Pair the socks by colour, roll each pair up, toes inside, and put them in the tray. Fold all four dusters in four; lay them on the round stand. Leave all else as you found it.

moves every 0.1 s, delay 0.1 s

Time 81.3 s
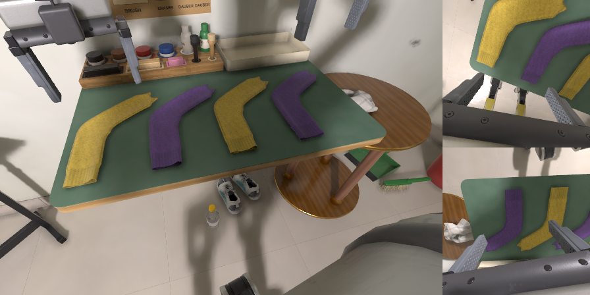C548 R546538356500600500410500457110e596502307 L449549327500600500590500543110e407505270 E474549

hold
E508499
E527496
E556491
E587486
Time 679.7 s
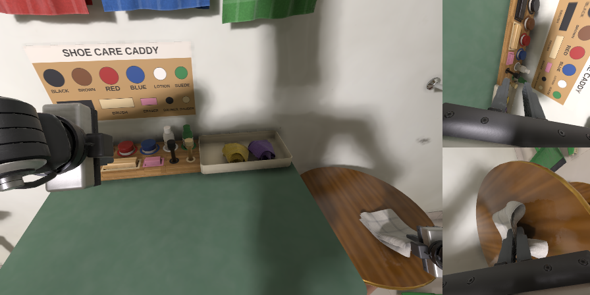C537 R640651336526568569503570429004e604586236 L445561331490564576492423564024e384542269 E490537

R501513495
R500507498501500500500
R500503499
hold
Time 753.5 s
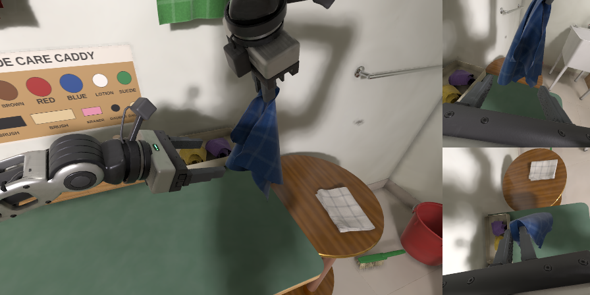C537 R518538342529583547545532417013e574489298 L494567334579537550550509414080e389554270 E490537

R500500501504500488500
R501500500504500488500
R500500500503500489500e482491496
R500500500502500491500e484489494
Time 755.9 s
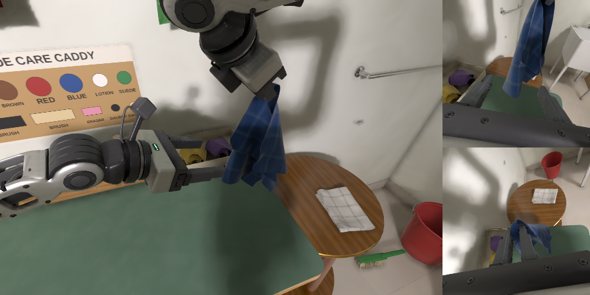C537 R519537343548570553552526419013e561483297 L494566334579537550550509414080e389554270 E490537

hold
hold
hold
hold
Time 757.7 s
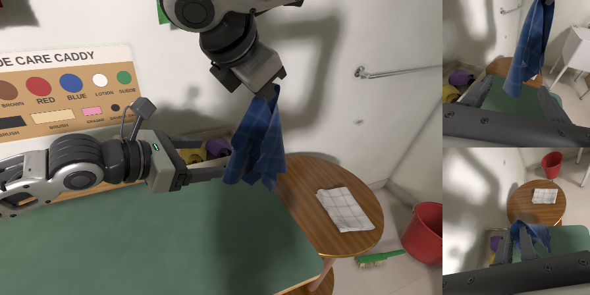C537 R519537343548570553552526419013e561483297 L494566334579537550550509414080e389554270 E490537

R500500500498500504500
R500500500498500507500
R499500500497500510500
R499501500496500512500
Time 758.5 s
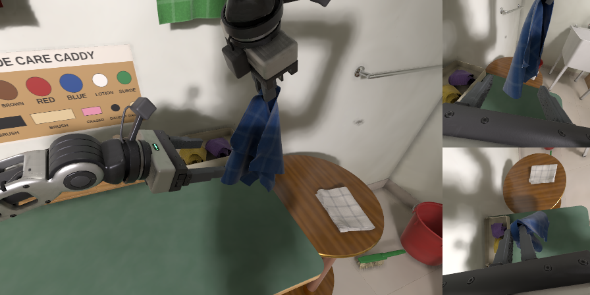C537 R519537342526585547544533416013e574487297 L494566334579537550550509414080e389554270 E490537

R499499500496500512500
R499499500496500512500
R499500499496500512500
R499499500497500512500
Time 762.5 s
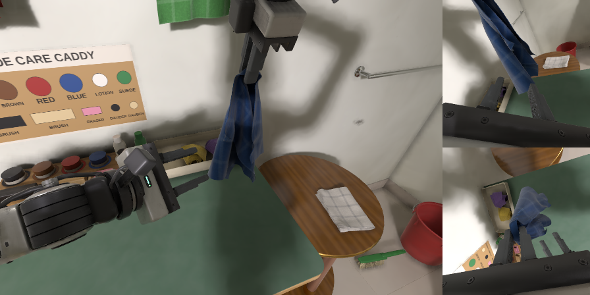C537 R510531345489593535530537412013e581492297 L488567328567524570538569439044e386563262 E490537

R493495503 L496499497516500508500
R492495503 L497499497516500509500
R492495503 L497499496516500509500
R492494503 L497500496515500509500
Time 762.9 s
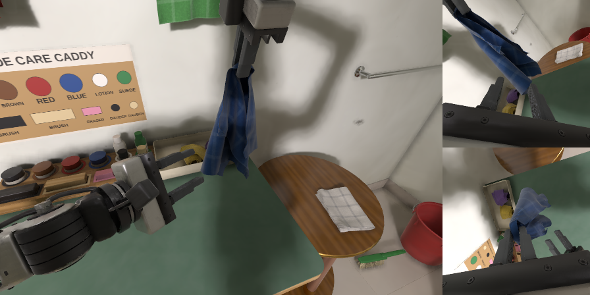C537 R506528347489593535530537412013e578491298 L487566327565515574528586458044e385567258 E490537

R492494503 L497500497515500508500
R492495503 L497499497516500508500
R493495503 L498499497516499509500e500506492
R493495502 L498499497516499509500
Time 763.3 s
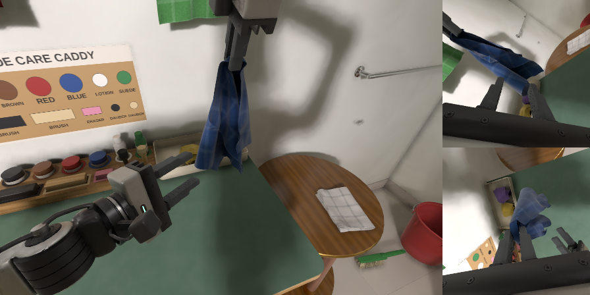C537 R503526348489593535530537412013e573490299 L485566325563504578514598483044e385571253 E490537

R494495502 L499499498515500508500
R494496502 L500499498515499509500
R494496503 L500498499514497510500
R495497503 L501498499512495511500
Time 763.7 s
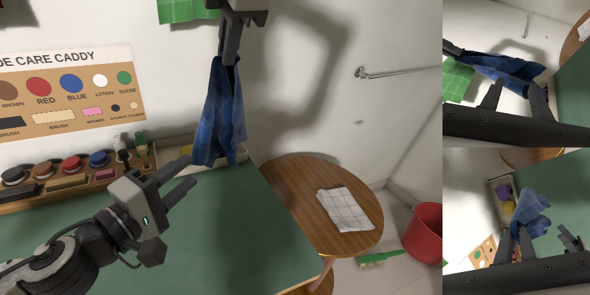C537 R500524349489593535530537412013e570489300 L485565324561495579501600506044e386574250 E490537

R495497502 L501499499511493512500
R495497502 L502499499511493513500
R495496502 L502499500510493512500
L502499500506496507500
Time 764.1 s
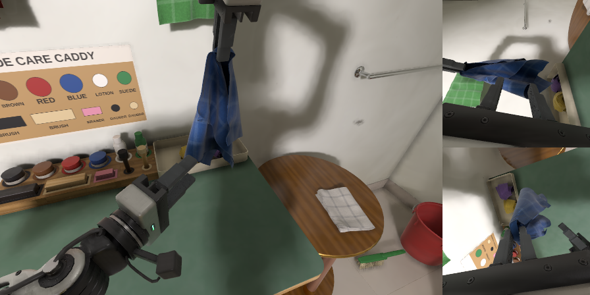C537 R498523350489593535530537412013e568489300 L485565324555493583483597519044e388576251 E490537

hold
hold
hold
hold
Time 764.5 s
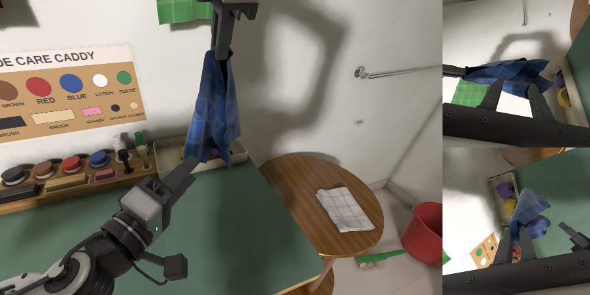C537 R498523350489593535530537412013e567489300 L486565324554492584479595522044e389576253 E490537

hold
R498499500 L501499500504497505500
R497498501 L503499500509493510500
R496497502 L504498500511492512500
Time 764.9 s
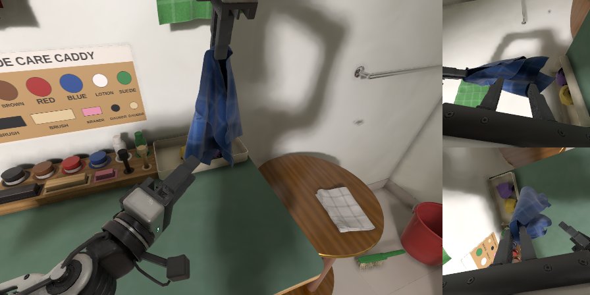C537 R497522350489593535530537412013e566489300 L486565324550490586471592527044e391578254 E490537

R496497502 L504499501511492513500
R496498501 L503498501511493513500
R497498501 L503498501510493513500
R497498501 L503498502510492512500
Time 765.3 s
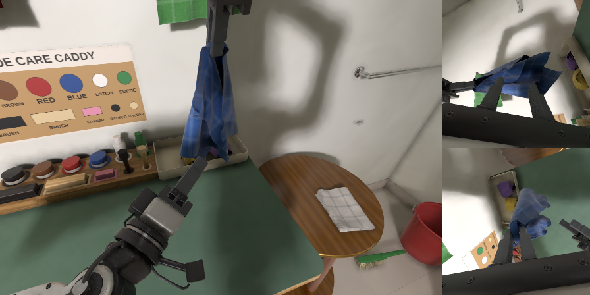C537 R495521351489593535530537412013e564488300 L488564324543485589451579537044e395580257 E490537

R497498501 L504498502511492512500
R498498501 L503499502511493513500e509503508
R498498501 L502499502510493513500
R498498501 L503499503510493512500
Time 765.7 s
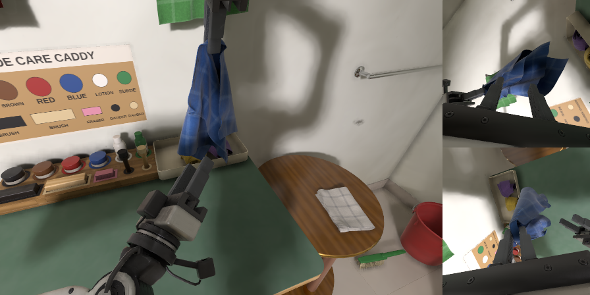C537 R494520352489593535530537412013e563488300 L489563325536478591433561542044e399582260 E490537

R498499501 L503499503511492512500
R498499501 L503498503511492512500
R498499501 L503499503510493512500
L503499504510493513500
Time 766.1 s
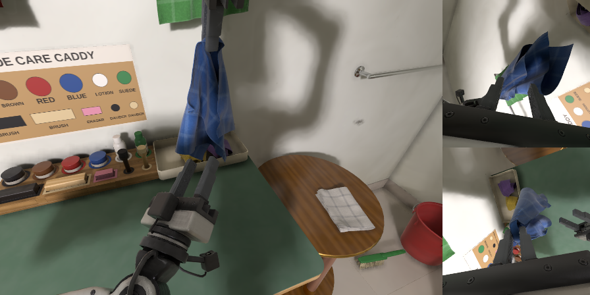C537 R493519352489593535530537412013e561488301 L491562327530469590419541541044e403584262 E490537

R499499500 L503498504511493513500
R499499500 L503498504511493512500
R498499500 L503499504510492512500e507498508
R499499501 L504499504510493512500
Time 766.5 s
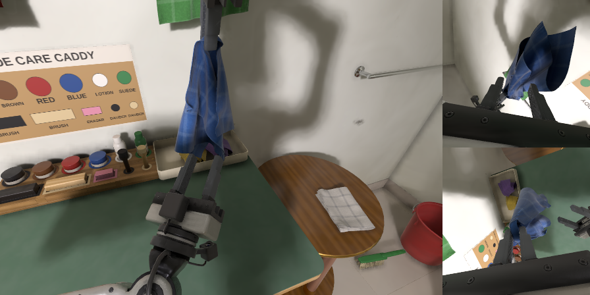C537 R493519352489593535530537412013e561488301 L492562328527460588409518536044e407584265 E490537

L503499504510494511500
R500500500 L502500504507495509500
L502499503505496506500
L501499501503498503500
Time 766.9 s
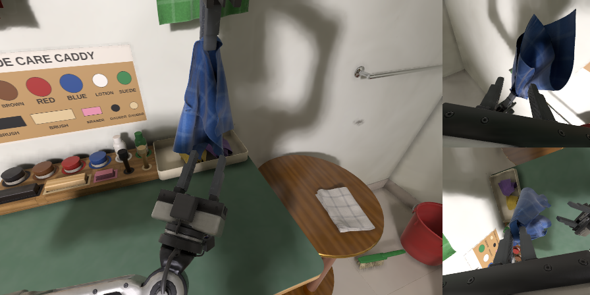C537 R493519352489593535530537412013e561488301 L493562330526453585405501530044e409583267 E490537

hold
hold
hold
hold
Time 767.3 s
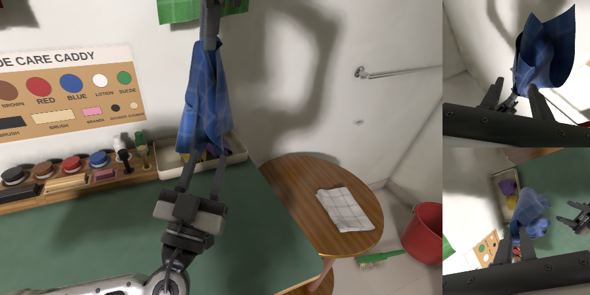C537 R493519352489593535530537412013e561488301 L493562330526453584404500530044e409583267 E490537

hold
hold
hold
hold
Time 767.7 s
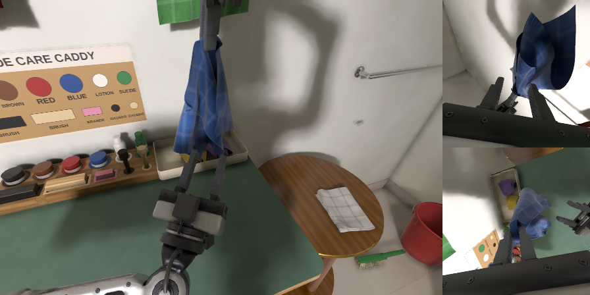C537 R493519352489593535530537412013e561488301 L493562330526453584405500530044e409583267 E490537

hold
hold
hold
hold
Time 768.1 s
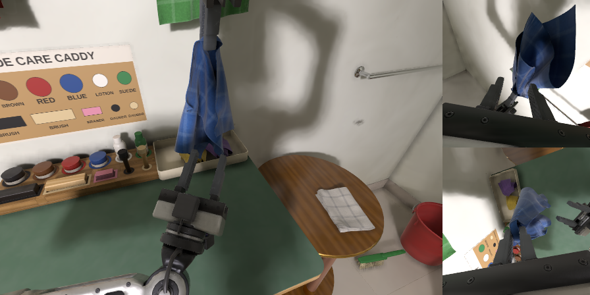C537 R493519352489593535530537412013e561488301 L493562330526453584405500530044e409583267 E490537

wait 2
L501498504500500500488
L502496508
L504494512
L505492515
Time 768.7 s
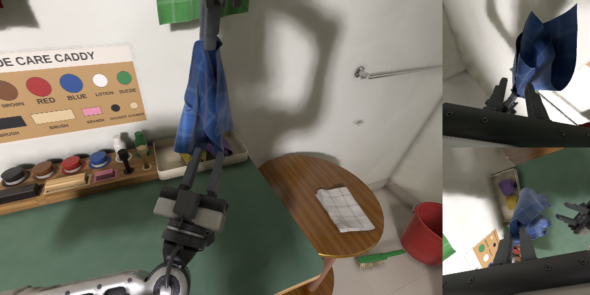C537 R493519352489593535530537412013e561488301 L493561332526453584404500530032e409583268 E490537

L505490516
L504491517
L505491516
L505491516
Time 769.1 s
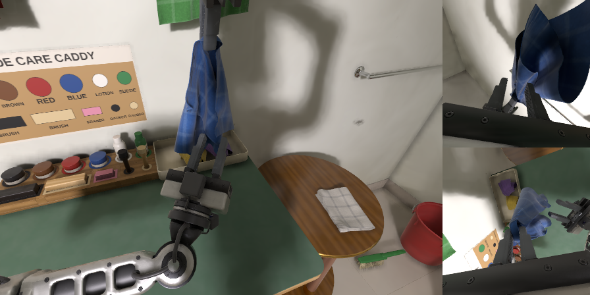C537 R493519352489593535530537412013e561488301 L496557339526453584404500530032e412581272 E490537

L504493513
L503495509
hold
L500499501
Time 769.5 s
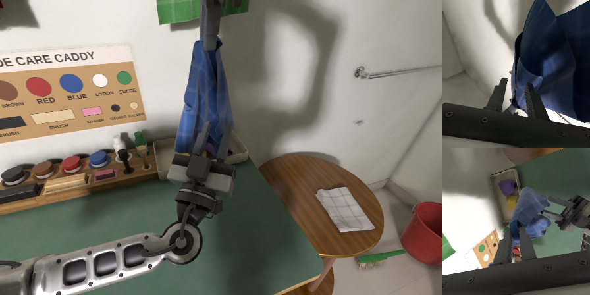C537 R493519352489593535530537412013e561488301 L497554345526453584405500530032e415579275 E490537

L500500500
hold
hold
hold
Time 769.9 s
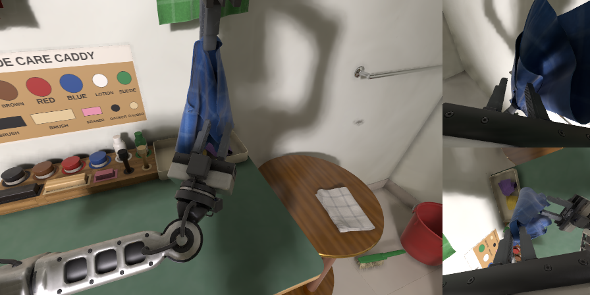C537 R493519352489593535530537412013e561488301 L497554345526453584405500530032e415579275 E490537

hold
hold
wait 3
L500500500500500500493
hold
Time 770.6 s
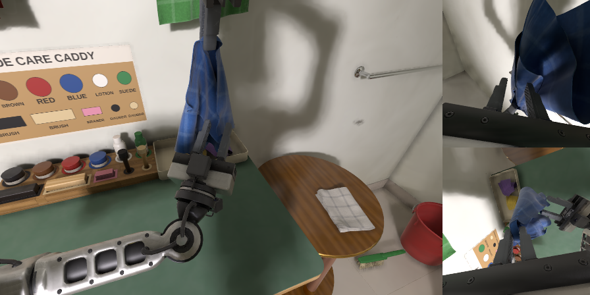C537 R493519352489593535530537412013e561488301 L497554345526453584405500530030e415579275 E490537

hold
L500500500500500500493
hold
L500500500500500500493
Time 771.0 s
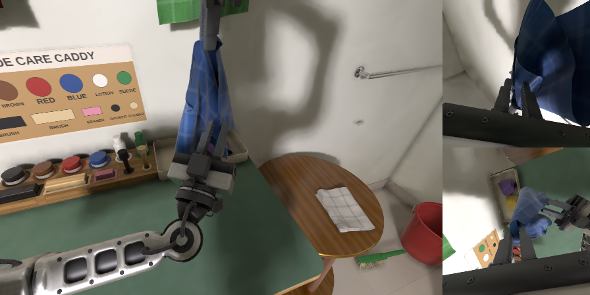C537 R493519352489593535530537412013e561488301 L497554345526453584405500530018e415579275 E490537

hold
L500500500500500500496
hold
L500500500500500500497
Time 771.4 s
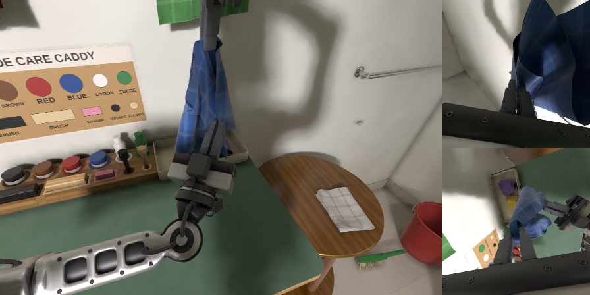C537 R493519352489593535530537412013e561488301 L497554345526453584405500530005e415579275 E490537

hold
hold
hold
hold
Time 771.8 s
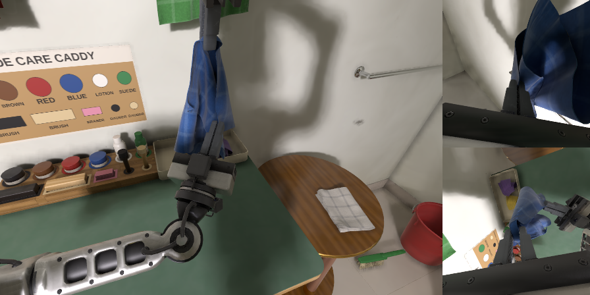C537 R493519352489593535530537412013e561488301 L497554345526453584405500530002e415579275 E490537

L500500500500500500504
hold
hold
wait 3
R504500504 L499497500498500501500
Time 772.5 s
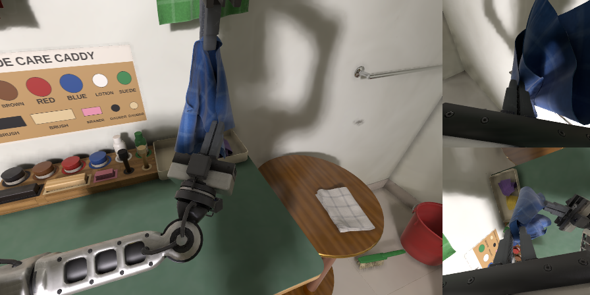C537 R493519352489593535530537412013e561488301 L497554345526453584405500530002e415579275 E490537

R509500507e505500499 L498494499495501502500
R515501510e509501499 L497490499493502503500e488489503
R519501512e511503500 L497488498492503504500e486485504
R520502514e512504501 L497486497490504504500
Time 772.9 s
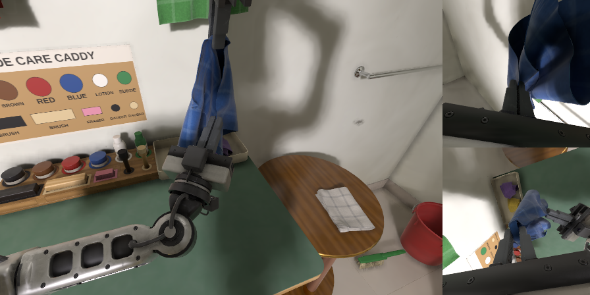C537 R498519355489593535530537412013e563488301 L497550344529461587405499532002e412577275 E490537

R520503513 L496485497490504504500
R518504511 L496484498490504504500
R517506509 L496484498489503504500
R516510507 L496484498489503504500
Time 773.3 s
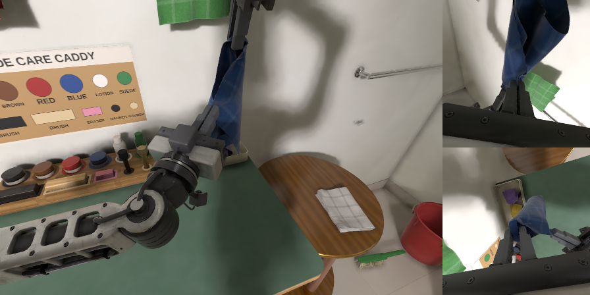C537 R507521361489593535530537412013e569491301 L495543343537479590407499538002e405566278 E490537

R515514506 L496485497489504504500
R513517505 L496485498490504504500
R512519504 L496486498491503504500
R509517502 L497489498492503503500
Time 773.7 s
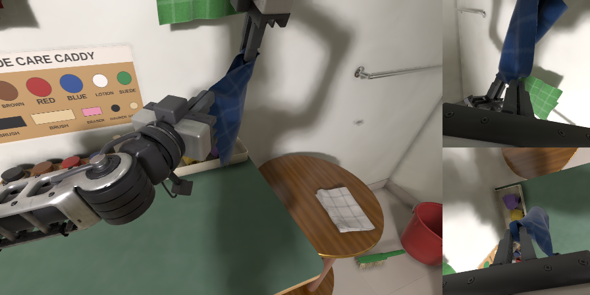C537 R513529363489593535530537412013e575495302 L493537342542494590409499542002e400555281 E490537

R506512501 L498492499494502502500
R503506500
L500499500
hold
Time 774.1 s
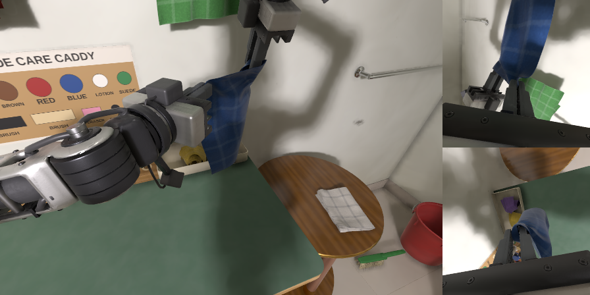C537 R514532364489593535530537412013e577497302 L492534342544500590410499544002e398550281 E490537

hold
hold
hold
R500500500500500500537
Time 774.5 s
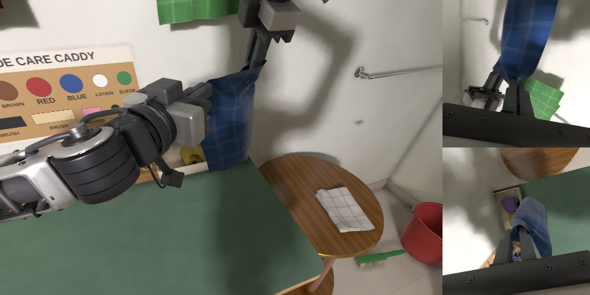C537 R514532364489593535530537412013e577497302 L492534342544500590410499544002e398550281 E490537

hold
hold
hold
hold
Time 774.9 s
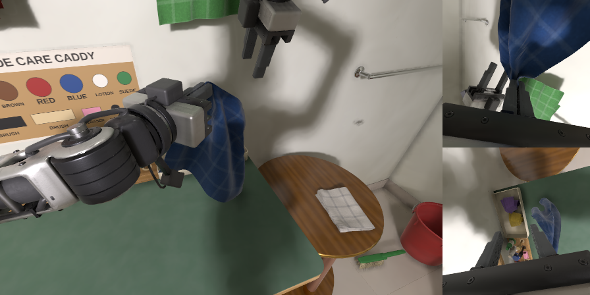C537 R514532364489593535530537412050e577497302 L492534342544500590410500544002e398550281 E490537

hold
hold
hold
hold
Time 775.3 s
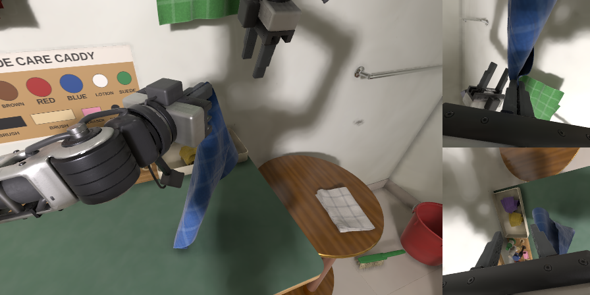C537 R514532364489593535530537412050e577497302 L492534342544500590410500544002e398550281 E490537

hold
hold
R501500500501499501500 L499498499498499498500
R503500500501498502500 L498497499497498495500
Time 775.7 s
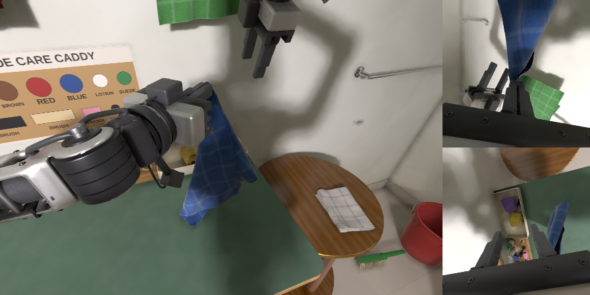C537 R515532364488593536530538413050e578497302 L492534342543500590410501543002e399550281 E490537

R505500501502497502500e509500496 L498495499496497493500
R505501501503495502500 L496493499495496491500
R506501500503494503500 L495492499494495490500
R506501500503494503500 L495492499494494489500
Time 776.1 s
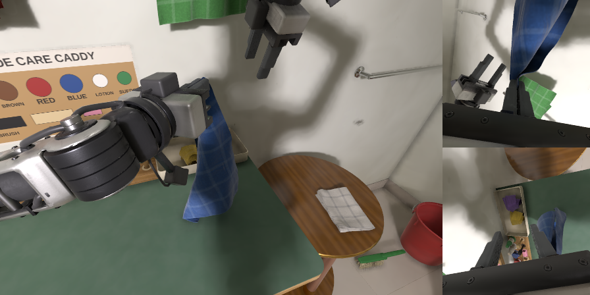C537 R516532364483591538534541416050e581497301 L491532341539502592409513539002e400551282 E490537

R505502501503494503500 L495492499493494489500
R505502500503494503500 L494492499493495489500
R504502499503494503500 L494492499494495489500
R504502499503494503500 L494493499494494489500
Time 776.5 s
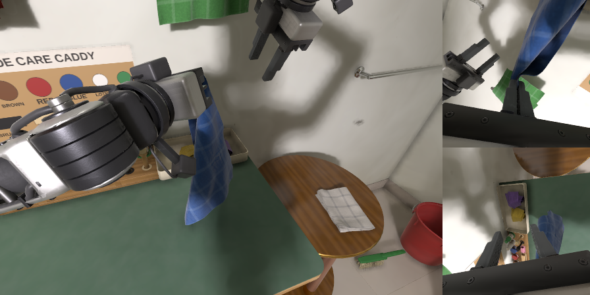C537 R519533364476588540539547421050e587500299 L488528341532505594410532529002e403551284 E490537

R504503499503494503500 L493493499493494489500
R503504498502494503500 L493492499493495489500
R502503498502494503500 L494492498494495489500
R502503498503494503500 L494493498494494489500
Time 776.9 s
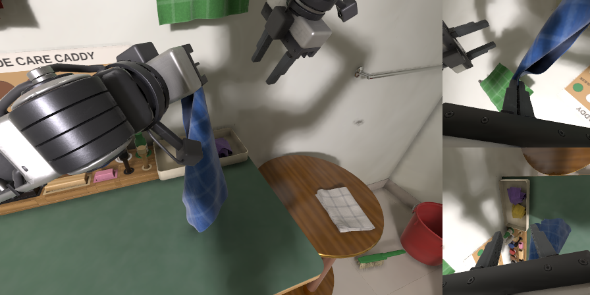C537 R520534363468585541544552427050e592504297 L485525340526510596415549518002e406551286 E490537

R502503497503494503500 L493493499494494489500
R502504497503494503500 L493492499493494489500
R501504497503494503500 L493493499493495489500
R500504496504494503500 L493493498494495489500
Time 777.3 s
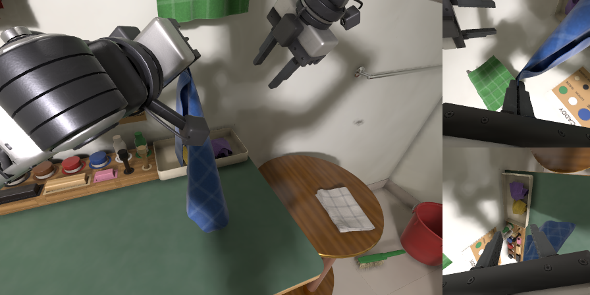C537 R521536362461582542548557434050e597507296 L483522339520516597423564505002e410551288 E490537

R500505495504493503500 L492493498494494489500
R500506495503493504500 L493493498493494489500
R499507495503493504500 L493493499493494489500
R498508495504492504500 L492493499494495489500
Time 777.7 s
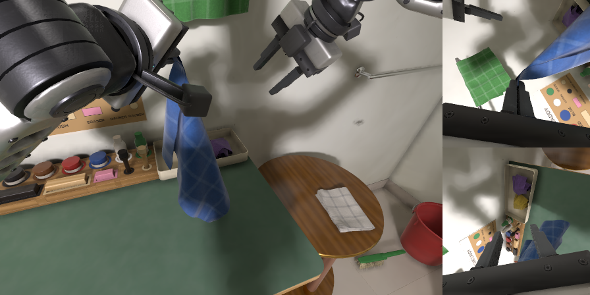C537 R521538360452577542551563442050e602511293 L479519339515523596435575492002e413550290 E490537

R498508495504492504500 L492493498494495489500
R498508494503493503500 L492493498493494490500
R497509493503493503500 L492493499493494490500
R496511493504493504500 L491493499494495489500
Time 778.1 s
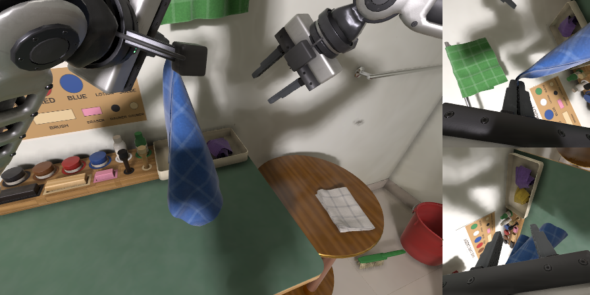C537 R520541357444572540554569452050e605516291 L476516338511531594449583479002e417549292 E490537

R497511493504493504500e508507493 L491493499494495489500e501492502
R497511492504492504500 L491493498494494489500e497487502
R496511492504492504500 L491493498493494489500e494484501
R495512492503493503500 L491493498493495489500e494484500
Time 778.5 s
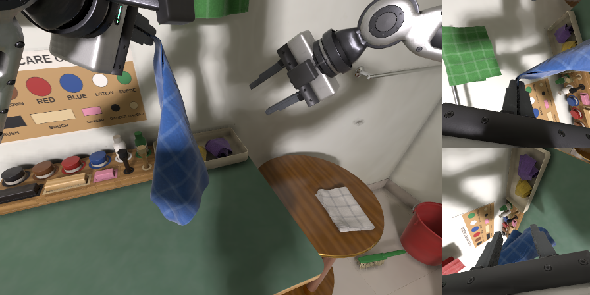C537 R518547354434566537555575464050e609521288 L472512337509539592467588466002e417543293 E490537

R494512491503493503500 L490493498493495489500e491483498
R494513491503493504500 L490494499494494489500e492486498
R494513491504493504500 L491493499494495490500e490485497
R494513491503493503500 L492494499494495491500e490486497
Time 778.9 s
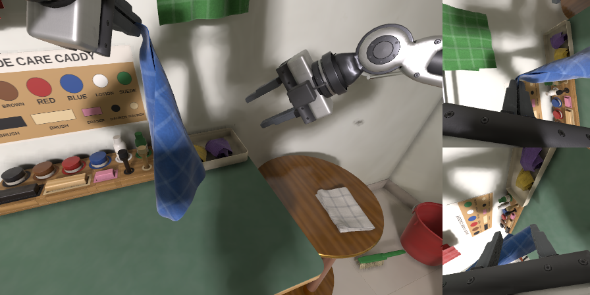C537 R516552350428561533554579472050e611524287 L468510337509546589483588456002e414538293 E490537

R495509493502495502500 L492495498495496492500e493488497
R497507495502496502500 L495497499497497494500e496493498
L497498500
R500502499
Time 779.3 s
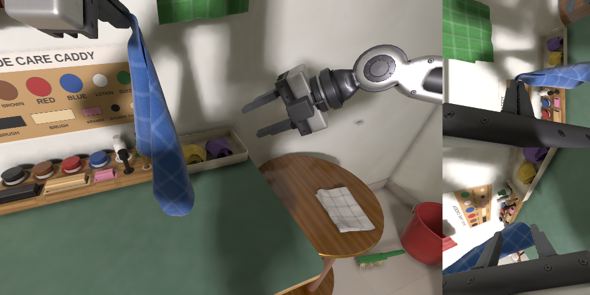C537 R514555348424557530553582479050e612527286 L465508336509550586494587450002e411533291 E490537

hold
hold
R500500500
hold
